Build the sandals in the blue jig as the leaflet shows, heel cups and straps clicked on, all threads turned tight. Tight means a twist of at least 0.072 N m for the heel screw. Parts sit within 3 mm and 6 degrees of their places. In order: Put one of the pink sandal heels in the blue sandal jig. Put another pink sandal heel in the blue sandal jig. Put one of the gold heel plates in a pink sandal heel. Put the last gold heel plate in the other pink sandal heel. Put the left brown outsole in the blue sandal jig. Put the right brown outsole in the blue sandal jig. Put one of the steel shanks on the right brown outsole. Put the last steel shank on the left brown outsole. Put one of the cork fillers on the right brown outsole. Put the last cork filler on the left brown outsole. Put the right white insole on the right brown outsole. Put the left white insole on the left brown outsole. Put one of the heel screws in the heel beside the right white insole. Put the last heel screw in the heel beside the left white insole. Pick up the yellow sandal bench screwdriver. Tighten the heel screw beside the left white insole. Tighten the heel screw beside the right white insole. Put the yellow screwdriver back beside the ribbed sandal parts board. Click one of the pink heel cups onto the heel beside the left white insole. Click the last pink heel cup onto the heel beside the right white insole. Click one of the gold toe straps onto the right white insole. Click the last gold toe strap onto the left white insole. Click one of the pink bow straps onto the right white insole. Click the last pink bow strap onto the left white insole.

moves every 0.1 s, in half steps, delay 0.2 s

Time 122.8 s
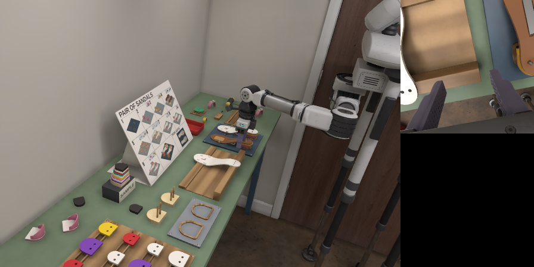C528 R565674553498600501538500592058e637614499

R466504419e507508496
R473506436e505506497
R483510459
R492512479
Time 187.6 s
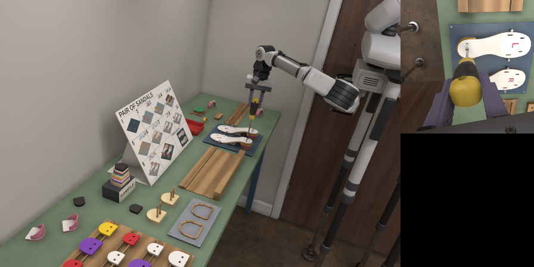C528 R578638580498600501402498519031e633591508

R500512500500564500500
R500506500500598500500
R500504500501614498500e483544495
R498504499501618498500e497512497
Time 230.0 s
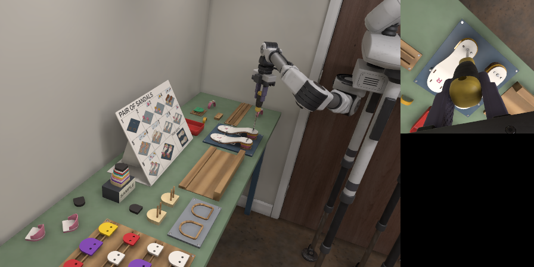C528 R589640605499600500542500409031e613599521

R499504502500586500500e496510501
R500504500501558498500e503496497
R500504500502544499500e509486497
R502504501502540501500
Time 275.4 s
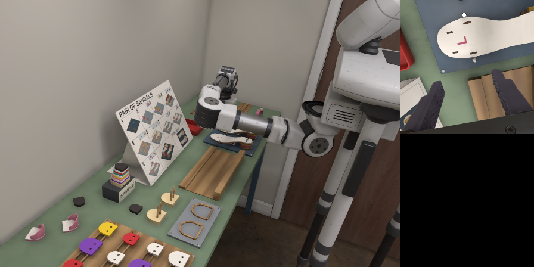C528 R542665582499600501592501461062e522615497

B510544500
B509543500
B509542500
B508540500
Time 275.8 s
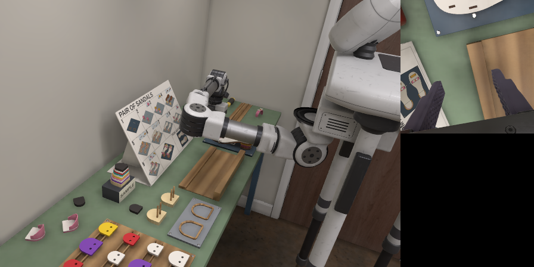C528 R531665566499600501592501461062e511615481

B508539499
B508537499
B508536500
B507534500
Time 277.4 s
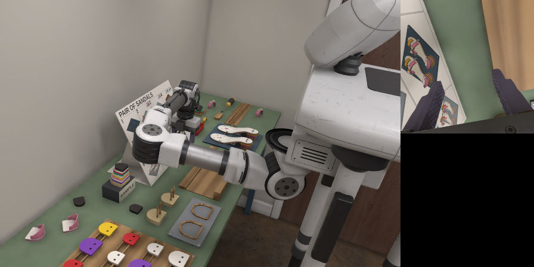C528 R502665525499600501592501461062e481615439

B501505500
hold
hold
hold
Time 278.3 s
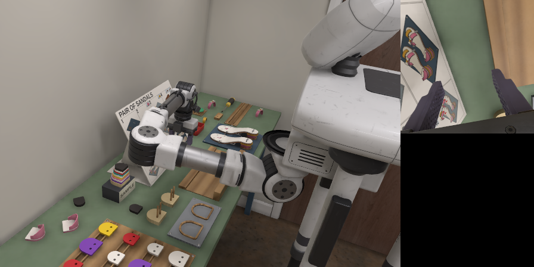C528 R500665523499600501592501461062e479615436

R472498446500472500500
R462504426500470500500e498500416
R457506414500470500500e503500407
R455508412500468500500e508504404
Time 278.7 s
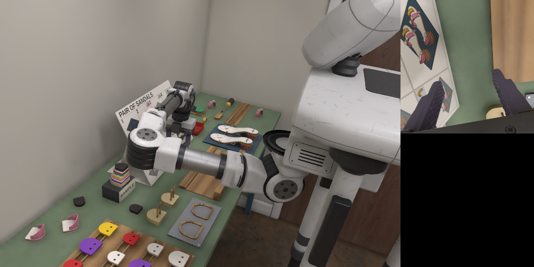C528 R497664517499600501597501474062e479614429

R457508412500464500500e513506408
R457508414500462500500e518504411
R458504418500462500500e521504415
R459504421500464500500e524506420
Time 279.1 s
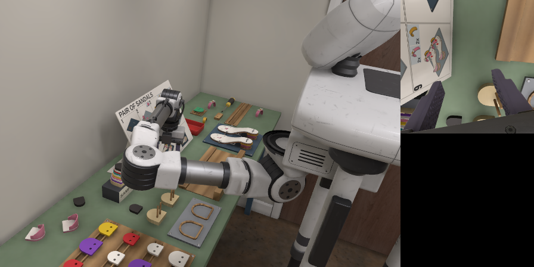C528 R487666496499600501600501502062e481615404

R458504423500464500500e527504424
R460502425500462500500e529502429
R459502427500462500500e531498438
R457502429498462499500
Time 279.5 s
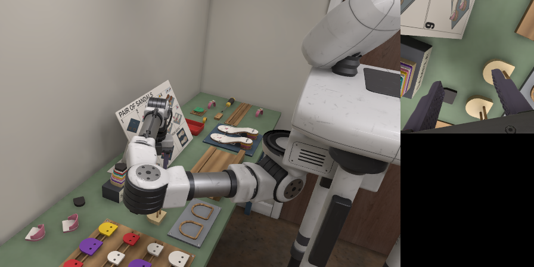C528 R479667481499600501597501525062e485616391

R452500429498462499500
R445502431500464500500
R438506434500466500500e527500458
R428510433500464500500
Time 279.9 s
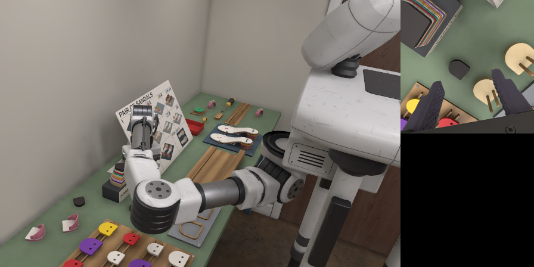C528 R470667466499600501586500552062e492616378

R419510434500464500500
R412512438500464500500
R409514441499464502500e500500500
R408514445498464501500
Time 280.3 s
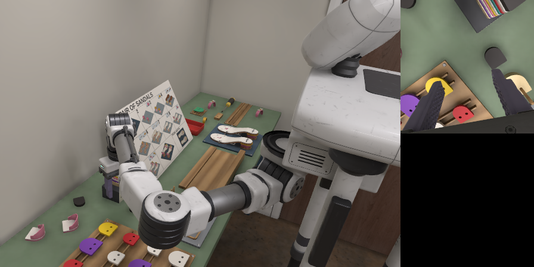C528 R455668451499600501569500572062e497618371

R405512447498464501500
R404514450500464500500
R403514454500464500500
R402514456499466502500e474504538
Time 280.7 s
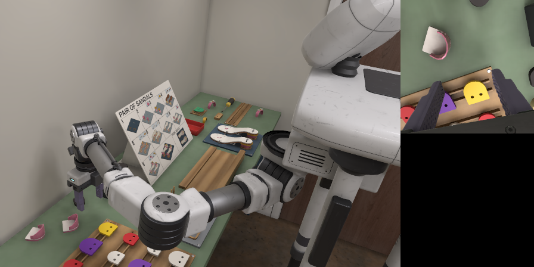C528 R435671439499600501548500588062e496619372

R402514458499468502500e474500544
R409518462499470502500e472504550
R424520469499472502500
R447518480499478502500
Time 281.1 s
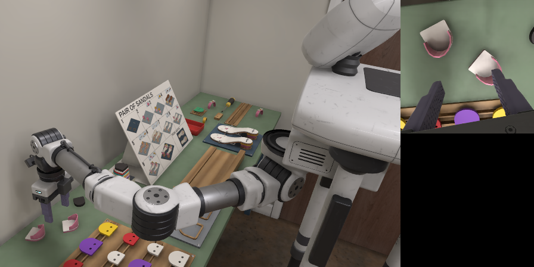C528 R415674429499600501524499597062e491620380

R472516489499484502500
R488512498
R496506501
hold
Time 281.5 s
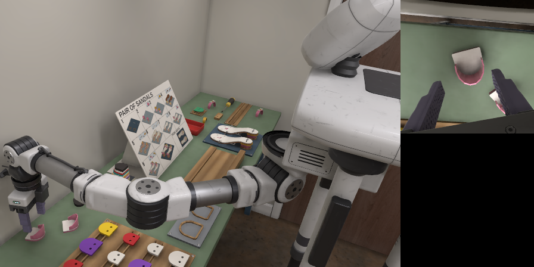C528 R403678424499600501507499600062e486622388

hold
hold
hold
R499508504498498499500
R498518508
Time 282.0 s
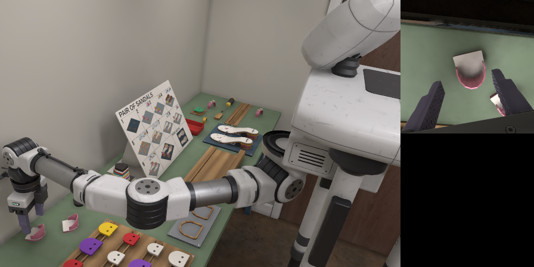C528 R402679424499600501506499600062e486623389

R497534510
R496542505
R498544501
R496538499
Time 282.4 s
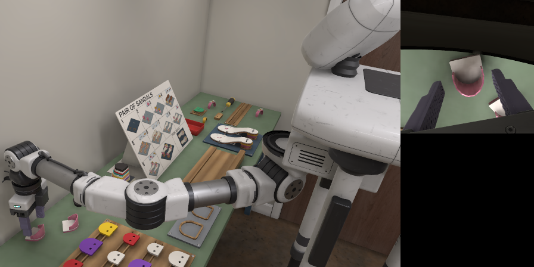C528 R402684425499600500505500600062e485625390

R498528499
R499518502e499502502
hold
R500502500
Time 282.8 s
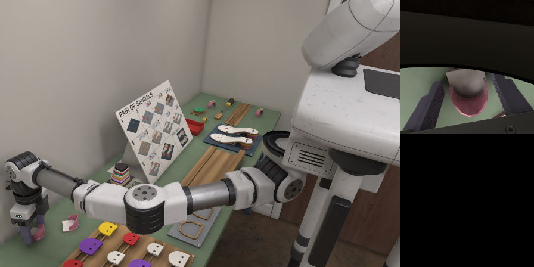C528 R401691425499600500505500600062e485629391

hold
hold
R500500500500500500476
hold
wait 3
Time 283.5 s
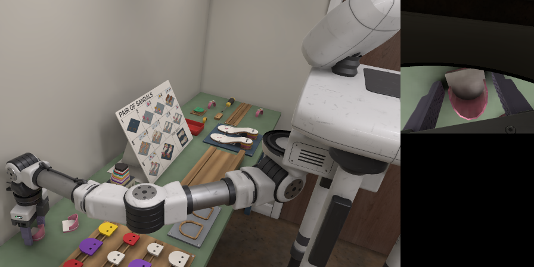C528 R401691425499600500505500600061e485629392

hold
R500498500
R500488500
R500472500500500500490
R500444500
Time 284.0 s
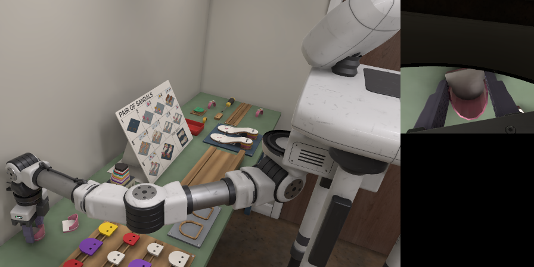C528 R401691425499600500505500600046e485629392

R508424502
R536422511500502500500e517458465
R567434520500504500500e524462447
R588450526501504498500e533472439
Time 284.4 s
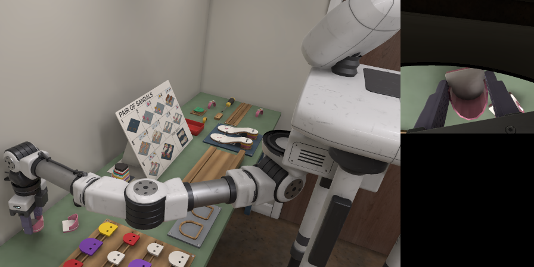C528 R402681426499600500506500600045e485624391

R600464530502504499500e535480439
R603474531501506498500
R604478535501506498500
R603480541501506498500
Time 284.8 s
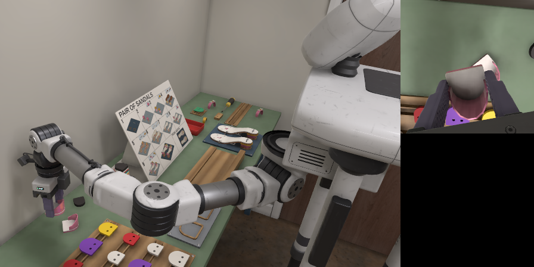C528 R419669431498600500508500600045e492617378

R601482547501506498500e520490475
R597484554501506498500e513488485
R595488560501504498500e502488499
R591492565501504498500e496490507
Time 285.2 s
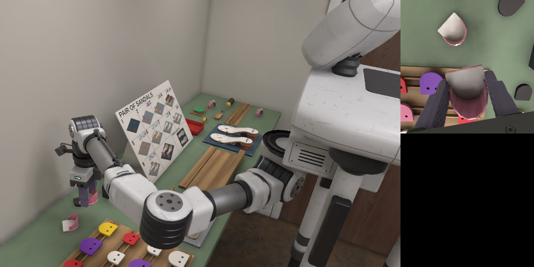C528 R441665439498600500513500599045e498615370

R590492571501506498500e489488516
R585494573
R581496577500504500500
R578500580500504500500
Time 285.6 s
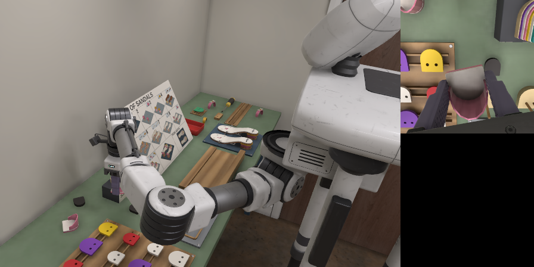C528 R460663453498600500516500599045e497613371

R576500581501504498500e467490555
R575502583502504499500e467488561
R575502583502504501500e466490571
R573502582500504500500e466492580
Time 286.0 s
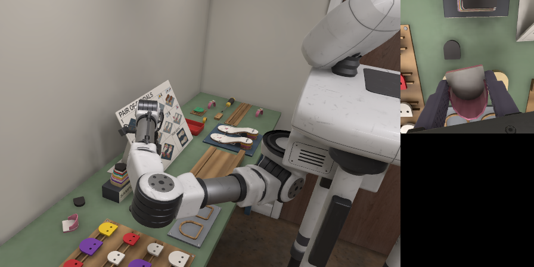C528 R477663469499600500519501598045e491611381

R571504584500504500500e468490586
R573506584500504500500e472490594
R573506584500506500500e477492599
R571508584e482494603
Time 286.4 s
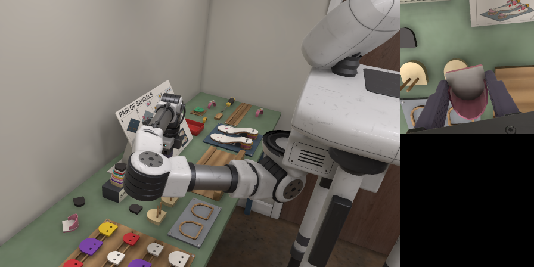C528 R492663487499600500522500598045e484609398

R570510586500504500500e487496607
R570510588502506501500e495498609
R568510587502506501500e503498609
R568510585500504500500e509500609
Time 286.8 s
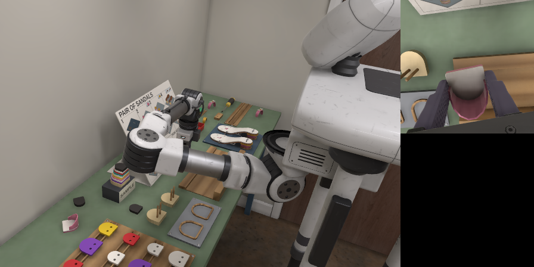C528 R508665505499600500525501597045e480607420

R568512585500504500500e515504609
R571512584502506501500e522508607
R571510584502506499500e530506603
R573508582501506498500e537504601
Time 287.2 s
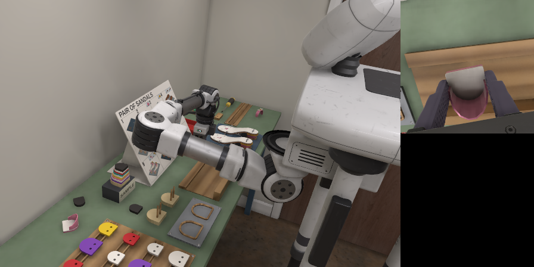C528 R522667524498600500529501596045e482607444

R573508582500504500500e545502601
R576506581502504501500
R577506579502506501500
R577506579
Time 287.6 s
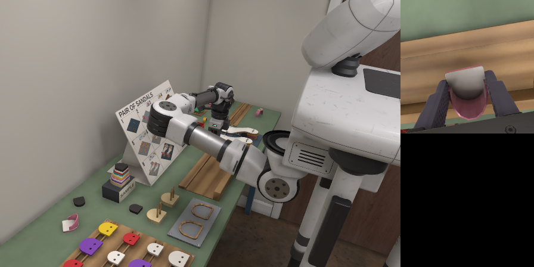C528 R538669542499600500533501595045e489608467

R577504579502504501500e568504585
R579502578502506501500e573500578
R580500576502506501500e580502576
R580502576500504500500e582510568
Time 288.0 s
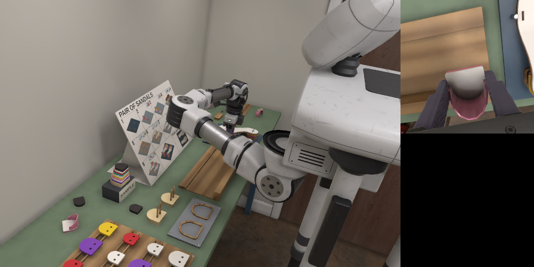C528 R554670559499600500536500593045e502610486

R576506573500504500500e586512563
R561512560502504501500
R543518544502504501500
R522522523
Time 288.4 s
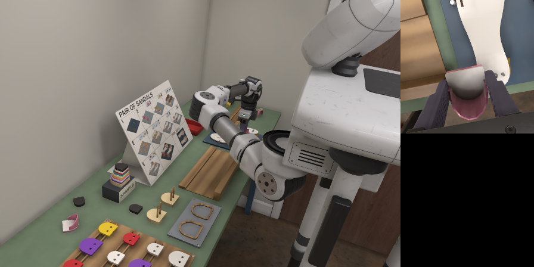C528 R571671575499600500539501592045e520612501

R506522508
R498516499
R498508499
R500502500
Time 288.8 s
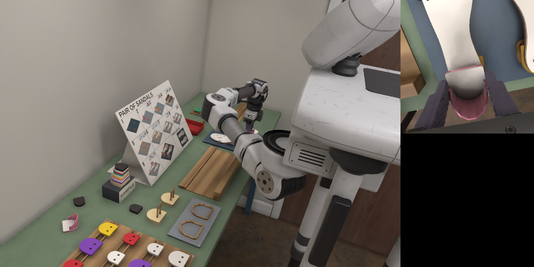C528 R577675581499600500541500591045e528615506

hold
hold
R501504498
R501510496
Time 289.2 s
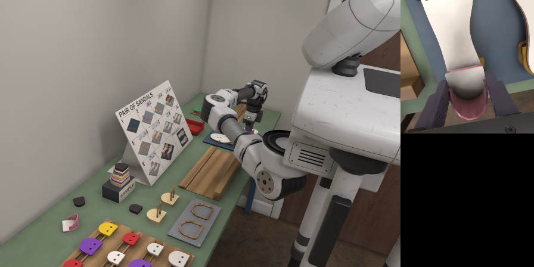C528 R577676581499600500541500591045e528616506

R501514498
R500512500
hold
R500502500
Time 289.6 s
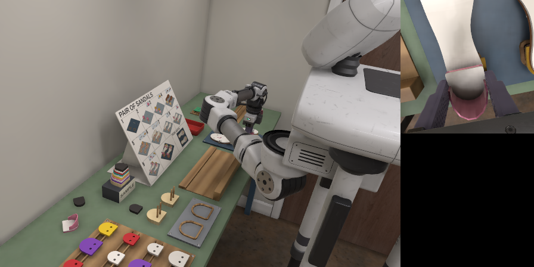C528 R577678581499600500541500591045e527617506

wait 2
R500502500
R500506500
R500510500
R500510500
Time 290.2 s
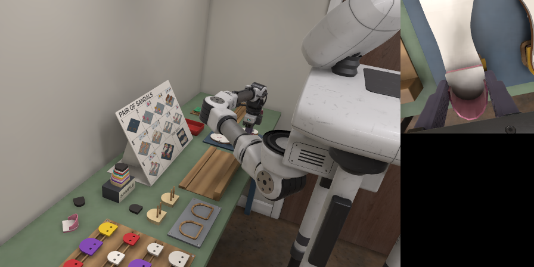C528 R577679581499600500541500591045e527617506

R500512500501502498500
R500518500e498502499
R500522500500500500500
R500526500
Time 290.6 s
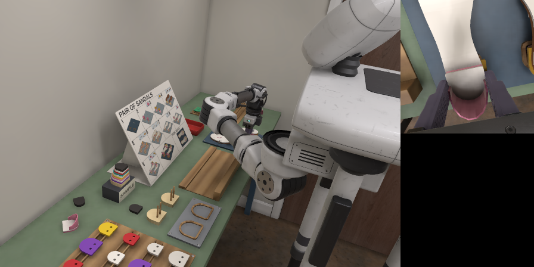C528 R577680581499600501541499591045e527618506

R500532500
R500536500
R500542500
R500546500
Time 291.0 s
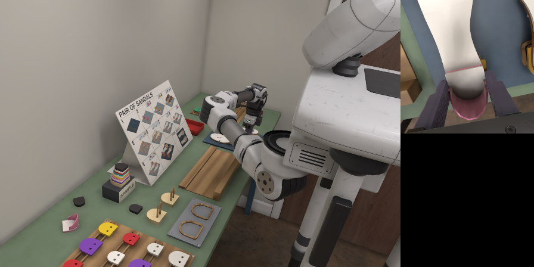C528 R577680581499600502541499591045e527617506

R499504504500500500500
R499504502498500499500
hold
R502504499
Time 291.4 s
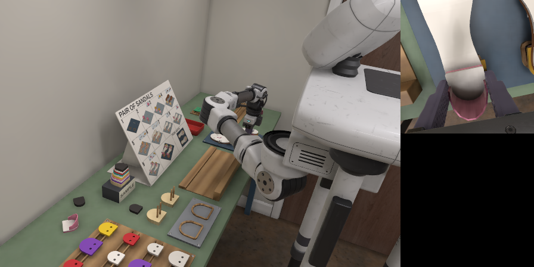C528 R577680581498600502541499591045e527617506

hold
hold
R501504498
R501498496498500499500
R501492496496500499500
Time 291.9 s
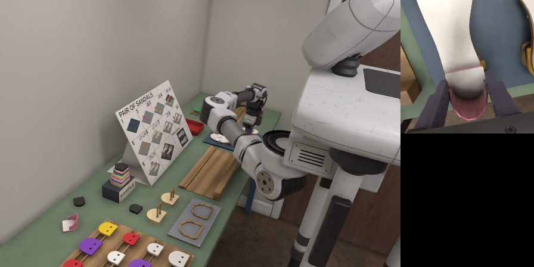C528 R577680581499600501541500591045e527617506

R500488500
R500486500498498499500
hold
R500496500
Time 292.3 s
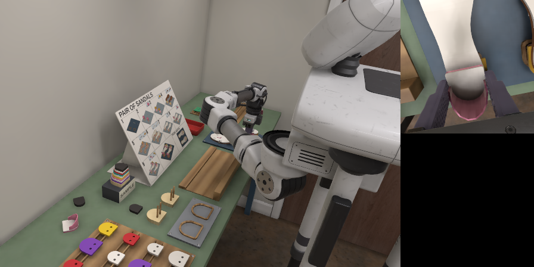C528 R577678580499600499541501591045e528617506

hold
hold
R500508500499502502500
R500512500
R500510500499500502500
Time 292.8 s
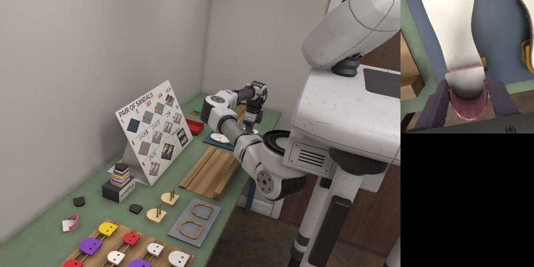C528 R577677580499600499540501592045e528617506

hold
hold
hold
R499502502
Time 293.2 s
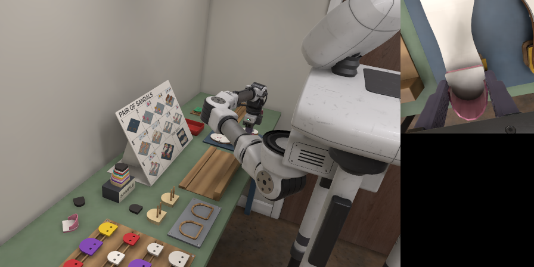C528 R577679580498600499541502591045e528617507

R499506502
R499510502
R500510500
R500510500
R500514500
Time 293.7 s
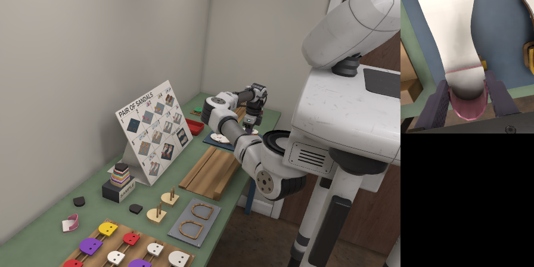C528 R577680581498600499541502591045e529618507

R500518500
R500522500e502500501
R501528498499500502500e499504498
R501532498
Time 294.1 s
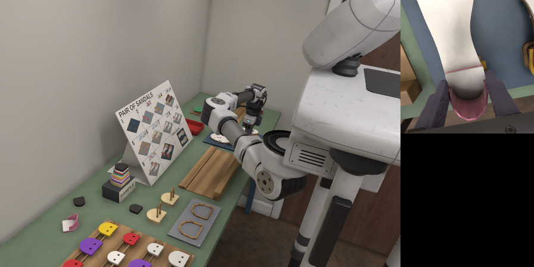C528 R577680581499600499541501591045e528618507

R499536498
R499540498
R501544498
R500548500
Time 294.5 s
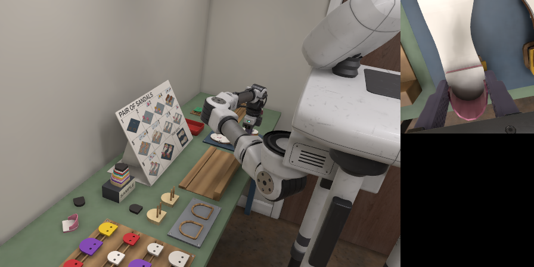C528 R577681581498600500541501591045e529618507

R499504504500500500500
R499504502498500499500
hold
hold
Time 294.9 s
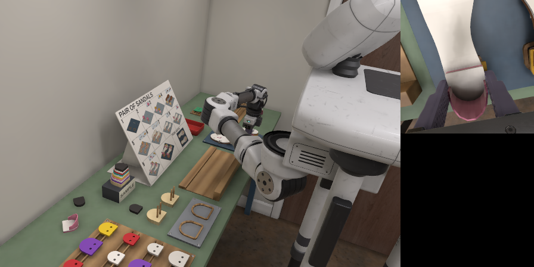C528 R577681581497600499541501591045e529618507

hold
hold
R501500498
R501496498
R500494500
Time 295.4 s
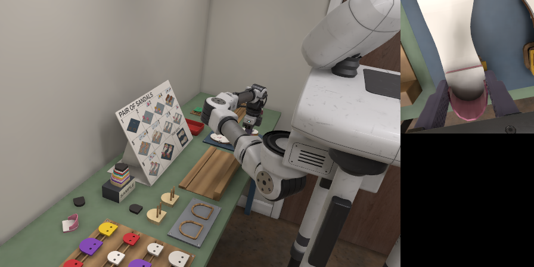C528 R577681581498600499540502591045e529618507

hold
hold
hold
R500502500
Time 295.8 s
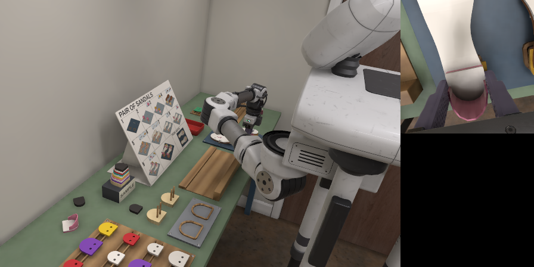C528 R577680581498600499541502591045e528618507

R500506500
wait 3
R500502500500500500517
hold
hold
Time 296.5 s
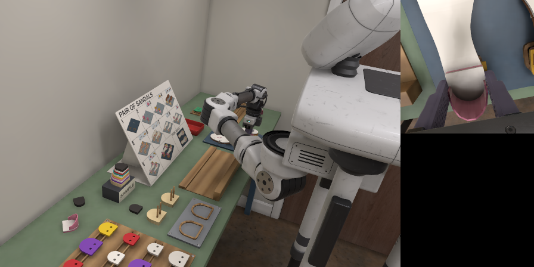C528 R577681581498600499541501591045e528618507

hold
R500500500
hold
R500492500
R500482500
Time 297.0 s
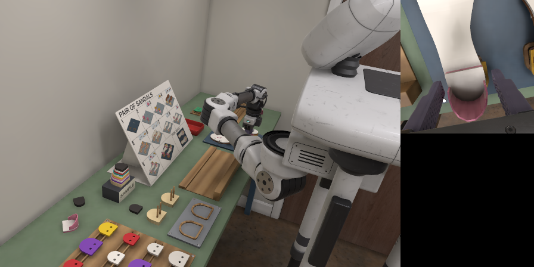C528 R577681581498600499541501591062e528618507

R497462497
R490440493500498500500e490464491
R472436475500494500500e469456478
R448450451500492500500
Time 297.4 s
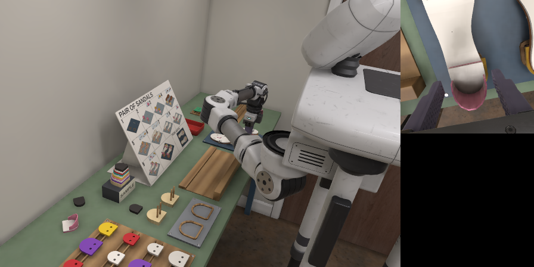C528 R577675580498600500541501591062e528617506

R428470433501490498500
R420482426499488498500
R420486424498488499500e419482428
R420488424498488499500
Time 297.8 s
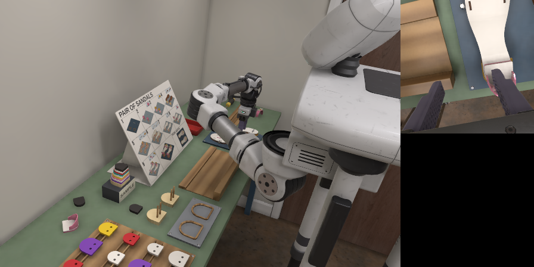C528 R565666569498600500535500594062e516610498

R420488424500488500500
R420488424500488500500
R420484424498488499500e441490411
R420484424498488499500e448488409
